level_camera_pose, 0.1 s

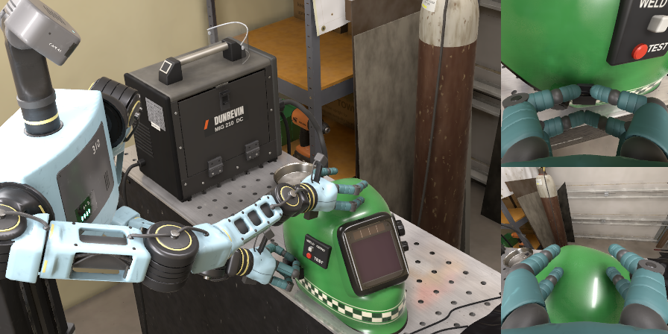R 141 916 1430, 66 29 70, 72 3 -69, 64, tips 19 -40 131, 19 40 131, -19 40 131, -19 -40 131. L 25 1104 1393, 81 47 36, 41 0 -91, 9, tips 19 14 108, 19 -12 109, -19 -4 107, -19 5 107. Camera 1181, -4 51 86, 100 7 0
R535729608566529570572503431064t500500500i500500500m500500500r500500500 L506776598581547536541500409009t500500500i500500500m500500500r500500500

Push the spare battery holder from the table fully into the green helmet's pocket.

R536731608565530569572503431064m500499500r500497500 L506778599580547536541500409000t500485488i500521479m500517483r500483483
